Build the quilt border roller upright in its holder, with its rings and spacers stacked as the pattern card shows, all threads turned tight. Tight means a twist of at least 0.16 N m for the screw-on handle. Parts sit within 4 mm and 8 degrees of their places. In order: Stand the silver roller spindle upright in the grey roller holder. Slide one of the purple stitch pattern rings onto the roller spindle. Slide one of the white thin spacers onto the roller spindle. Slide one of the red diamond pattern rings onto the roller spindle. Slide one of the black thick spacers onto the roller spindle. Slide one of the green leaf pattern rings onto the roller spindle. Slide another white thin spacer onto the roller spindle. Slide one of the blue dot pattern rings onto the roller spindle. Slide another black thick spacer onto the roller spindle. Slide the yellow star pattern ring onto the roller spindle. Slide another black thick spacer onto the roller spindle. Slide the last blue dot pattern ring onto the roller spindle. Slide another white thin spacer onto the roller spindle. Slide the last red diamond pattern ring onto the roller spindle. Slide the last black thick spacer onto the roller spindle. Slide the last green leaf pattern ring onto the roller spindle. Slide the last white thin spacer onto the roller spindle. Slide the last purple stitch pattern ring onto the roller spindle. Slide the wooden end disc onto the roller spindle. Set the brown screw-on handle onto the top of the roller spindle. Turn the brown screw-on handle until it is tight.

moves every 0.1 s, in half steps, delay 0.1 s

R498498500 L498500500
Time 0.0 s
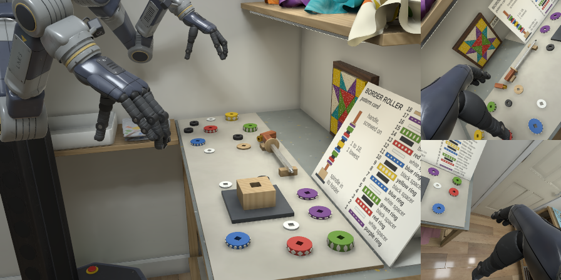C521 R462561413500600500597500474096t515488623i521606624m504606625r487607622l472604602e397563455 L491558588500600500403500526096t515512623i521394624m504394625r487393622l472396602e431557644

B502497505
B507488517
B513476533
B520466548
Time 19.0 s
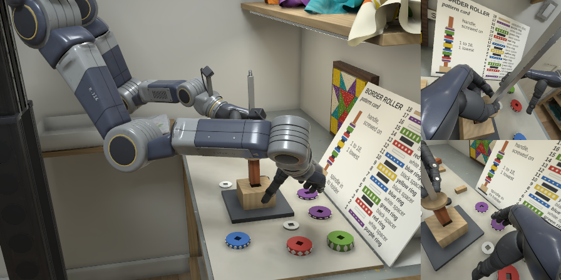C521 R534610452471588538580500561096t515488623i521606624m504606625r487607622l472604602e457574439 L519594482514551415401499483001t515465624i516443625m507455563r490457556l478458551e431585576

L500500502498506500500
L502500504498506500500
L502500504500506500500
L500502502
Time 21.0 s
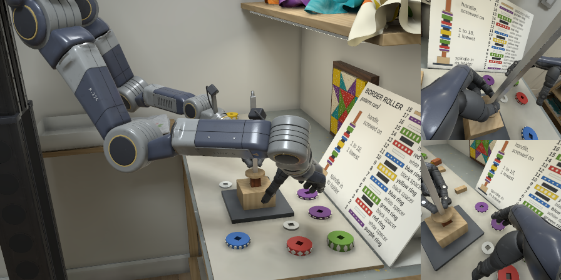C521 R534610452471588538580500561096t515488623i521606624m504606625r487607622l472604602e457575439 L520607482509550414401497488001t515465624i516443625m507455563r490457556l478458551e432584578

hold
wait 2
Rm500499500
Ri498500500m500485500r500492501l500499501
Ri496500500m500453485r500462496l502480507
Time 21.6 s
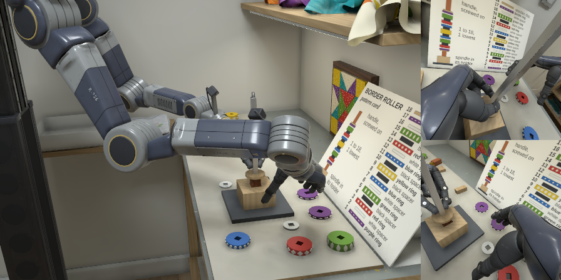C521 R534610452471588538580500561096t515488623i521606624m504605625r487606622l472604602e457575439 L520607482509550414401497488001t516465624i516443625m507455563r490457556l478458551e432584578

Ri495500500m501445465r502437471l505448498
Rm502460454r502448450l507438471
Ri498500500m502484465r502475452l505460452
Rr501496474l502488464
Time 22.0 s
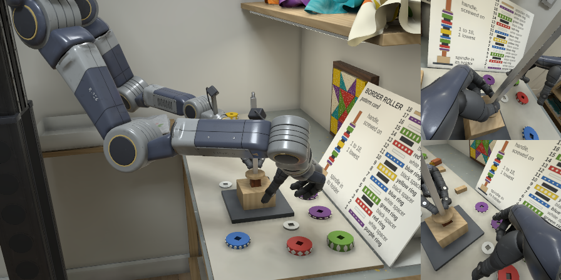C521 R534610452471588538580500561072t515488623i516604624m505546584r489541582l478542588e457575439 L520607482509550414401497488001t516465624i516443625m507455563r490457556l478458551e432584578

Rl500501483
hold
Rr500500499 Lt503486496i502510497
Rl500500499 Lt502499500i500495501m500500502r500500501
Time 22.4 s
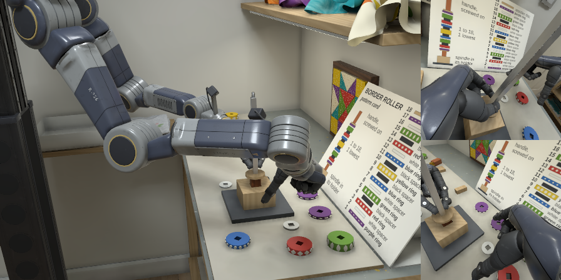C521 R534610452471588538580500561072t515488623i515606624m506544575r490540567l478539561e457575439 L520607482509550414401497488001t516465624i516443625m507455563r490457556l478458551e432584578

Lt500520503i498476503m500499504r500500503l500501501
L498500500t499535502i499464501m500501505r500501503
Lt498543498i499466499m500502508r500501505l501502505
L498498502t499530495i501474495m500501508l501503505
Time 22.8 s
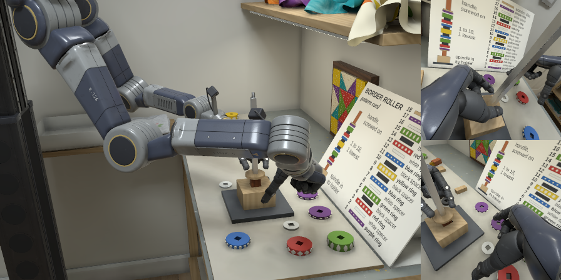C521 R534610452471588538580500561072t515488623i515606624m506544575r490540567l478539560e457575439 L520608482509551414401497488040t516490628i515414628m507455567r490458558l478459552e432584578

Lm500500505l501501506
Lr500500502
Lr500500502l500500502
Lr500500502l500500501
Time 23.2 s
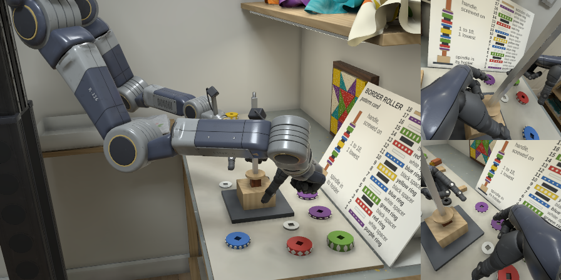C521 R534610452471588538580500561072t515488623i515606624m506544575r490540567l478539560e457575439 L520608482509550414401497488072t515512623i515395624m507456574r490459563l479461559e432584578

Lr500500502
hold
Rt500502501i500498501 Lt500494502i500506502r500501502
R500500504498506500500t500510502i500490502 L496494508t500484501i499517500
R504504506498516502500t500512501i500488501 L495488520t500483498i499517497
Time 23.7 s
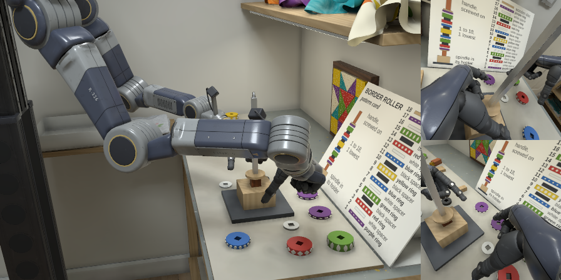C521 R534610452472588538580500560070t515489623i515604624m506544575r490540566l478539560e457575439 L520607483509550414401497488067t515509624i515398625m507456574r490459566l478461559e432584578

R508508510498524506500t500513501i500489500 L494478538t500487495i500513492
R513510511498528510500i500494498 L491468554t500490489i501512484
R515512513497530514500i500492489 L483480571504506502500t501490486i501510487e480492553
R515512511495530516500t500501497i500495492 L476500585510510502500t500495490i500503492e479486567
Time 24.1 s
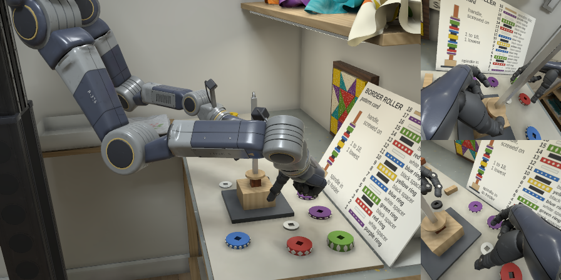C521 R536612454474587542589506545048t515504626i515589625m506544575r490540566l478539560e455577441 L519603492509551414401497488036t515489616i516421612m507456574r490460566l478461559e427584585

R515512511493530516500t500505492i500497492 L470514593514512501500t500495493i500502498e475484571
R515512511493530516500t500504493 L466522594516514503500t500497498i500502499
R515510511493532516500t499503493 L466526592516516505500t500499499i500502500
R515510513491532512500t500502498i500498500 L466526592516518505500t500499499
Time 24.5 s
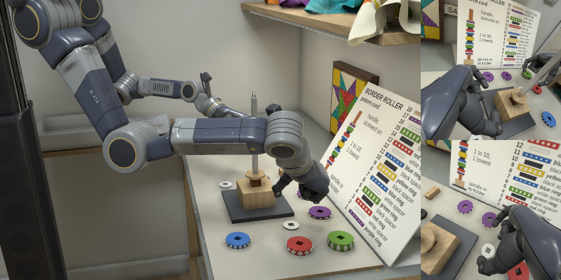C521 R540615456472585544595520523040t515509618i515583615m506544575r490540566l478539560e455577444 L512606512501559420400497496028t516483607i516424608m507456574r490460566l478461559e421581600

R515512513490532506500t500500499i499500500 L466526594518518505500e485460571
R515514513490534500500t500501497 L466526596518516503500e481460565
R513514511492534494500i500501500 L464526594518516501500
R511514512493532488500 L464526594518516499500
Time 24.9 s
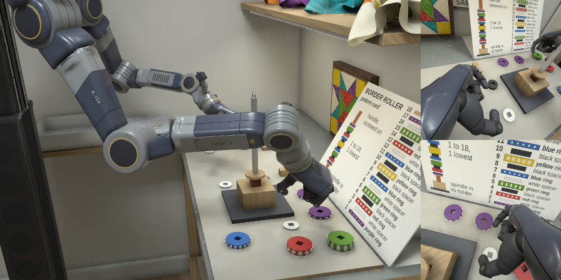C521 R544618459480587544597524497039t515510615i515583615m506544575r490540566l478539560e452580448 L505613532491569428400494507027t516482606i516424608m507456574r490460566l478461559e415573613

R511512512495532484500 L464524592518516495500
R509510512497532480500 L466526592518516491500
R509512512499530480500 L466526592518516491500e461480526
R509514512499530480500 L464526590518516491500e463480524
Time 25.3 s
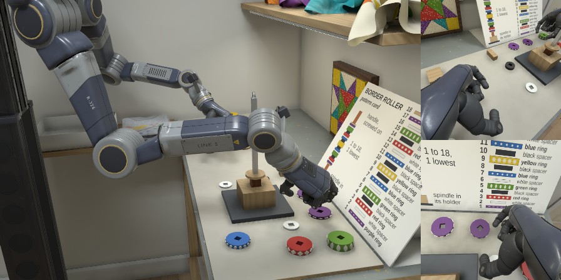C521 R547621461501590544595512473038t515510614i515583615m506544575r490540566l478539560e443585453 L498619553487578439402497517027t516482606i516424608m507456574r490460566l478461559e406569619

R509512514499530484500 L466524588518516491500e465482518
R507512514499530486500 L468524586518514491500e466486512
R507510512500526490500 L473518569516510493500
R504508510500520494500 L478514551512508497500
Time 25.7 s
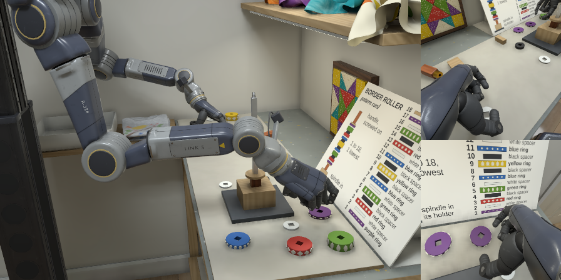C521 R550624464521589541588501452038t515510614i515583615m506544575r490540566l478539560e437588457 L491624572487586451404501527027t516482606i516424608m507456574r490460566l478461559e398566622

R502504504500512498500 L487508527506506500500
L496502508
hold
hold
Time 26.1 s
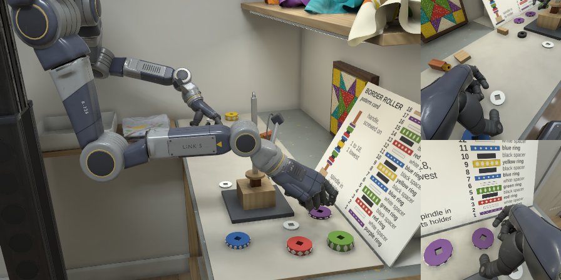C521 R551625465525588539584500446038t515510614i515583615m506544575r490540566l478539560e437588458 L489626577486588455405500530027t516482606i516424608m507456574r490460566l478461559e397565622

hold
hold
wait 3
R508512502
R518524505 L498500498
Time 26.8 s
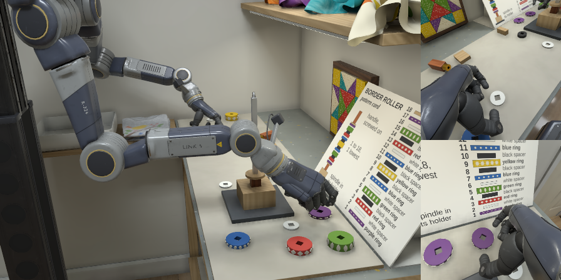C521 R552626465525588539584500446038t515510614i515583615m506544575r490540566l478539560e438588458 L489626577486588455405500530027t516482606i516424608m507456574r490460566l478461559e397565622

R522530507
R520530507
R512530503
R506526502 L498498498
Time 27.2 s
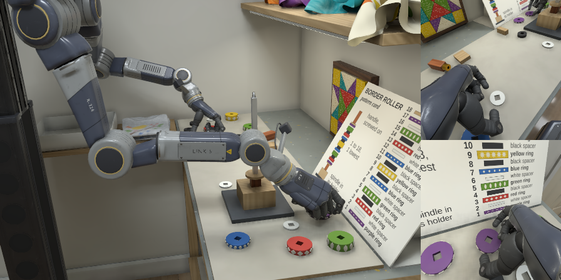C521 R556633467525588539584500446038t515510614i515583615m506544575r490540566l478539560e442586457 L489626577486588455405500530027t516482606i516424608m507456574r490460566l478461559e397565622

R500514500
hold
hold
Rt500503497i500496494
Rt500505494i500495493
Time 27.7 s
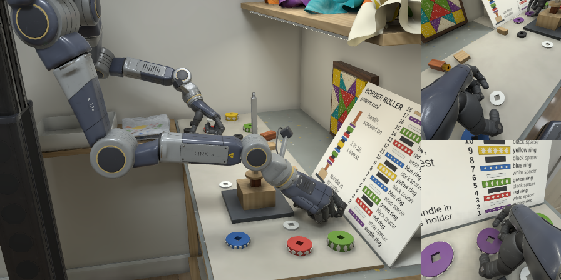C521 R557634467526588539584500446038t516511613i516583615m506544575r490540566l478539560e442586458 L489626577486588455405500530027t516482606i516424608m507456574r490460566l478461559e397565622

R498506498t500505494i501495494
Rt499500501i500499501
Rt499501503i500496502m500500498r500501498l501500499
Rt499505503i500493501m500500497r500500497l501500497
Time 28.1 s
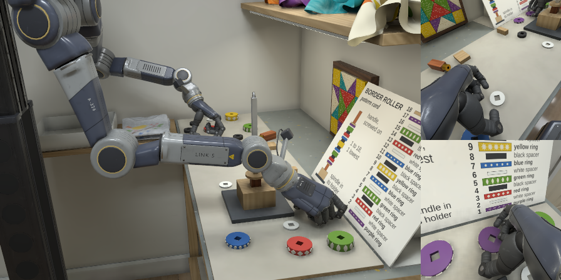C521 R557635467525588539584500446034t516513610i516580610m506544574r490540566l478539560e443586458 L489626577486588455405500530027t516482606i516424608m507456574r490460566l478461559e397565622

Rt500506501m500500497r500500497
Rt500506499i501494498m500500497r500500497l501500497
Rm500500497r500500497l501501497
Rm500500497r500500497
